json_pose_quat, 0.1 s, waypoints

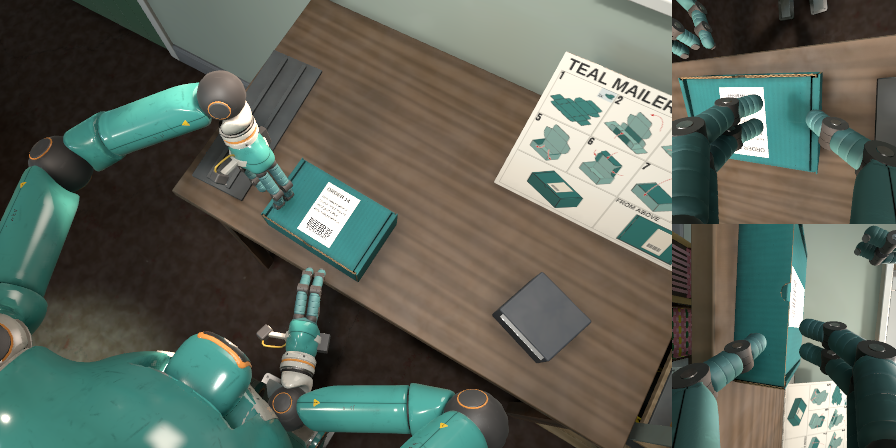R 359 -19 79, 91 35 -24, 22 9 97, 28, tips 0 -24 146, 12 21 147, -12 21 146. L 453 123 153, -19 -27 -95, 16 94 -30, 36, tips 0 28 145, 12 -26 147, -12 -25 147. Base. Camera 244 -221 1042, 23 22 -95, 50 -86 -8
{"right": {"position": [0.359, -0.019, 0.079], "rotation": [0.351, 0.443, 0.650, 0.508], "gripper": 0.028, "thumb": [0.000, -0.024, 0.146], "index": [0.012, 0.021, 0.147], "middle": [-0.012, 0.021, 0.146]}, "left": {"position": [0.453, 0.123, 0.153], "rotation": [0.083, -0.095, -0.982, 0.143], "gripper": 0.036, "thumb": [0.000, 0.028, 0.145], "index": [0.012, -0.026, 0.147], "middle": [-0.012, -0.025, 0.147]}, "base": [0.000, 0.000, 0.000]}

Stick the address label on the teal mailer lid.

{"right": {"position": [0.351, -0.038, 0.094], "rotation": [0.373, 0.430, 0.624, 0.535], "gripper": 0.035, "thumb": [0.000, -0.027, 0.145], "index": [0.012, 0.026, 0.147], "middle": [-0.012, 0.025, 0.146]}, "left": {"position": [0.464, 0.158, 0.176], "rotation": [0.082, -0.097, -0.982, 0.143], "gripper": 0.037, "index": [0.012, -0.027, 0.147], "middle": [-0.012, -0.027, 0.147]}}
